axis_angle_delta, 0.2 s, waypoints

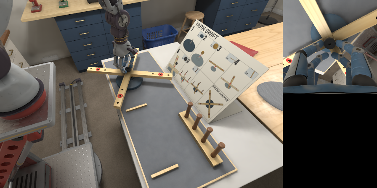R 570 158 98, 0 0 -100, -83 -56 0, 29, tips 19 -22 147, 18 22 147, -18 11 144, -18 -11 143. Base. Camera 448 -479 608, 20 63 -75, 94 -35 -4

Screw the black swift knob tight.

position: 0.0 0.0 0.0; rotation: 0.00 0.00 1.00 2.6; gripper: 3.0; thumb: 0.0 -0.1 0.0; index: 0.0 0.0 0.0; middle: 0.0 0.1 0.0; ring: 0.0 -0.1 0.0
base: 0.0 0.0 0.0
